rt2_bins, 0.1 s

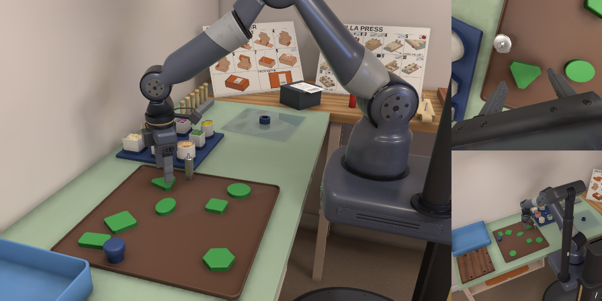R 554 179 50, 0 0 -100, -67 74 0, 73. Base. Camera 112 972 537, 30 -85 -44, -94 -33 0

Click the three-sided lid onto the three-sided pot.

0 128 128 120 128 128 128 85 128 128 128
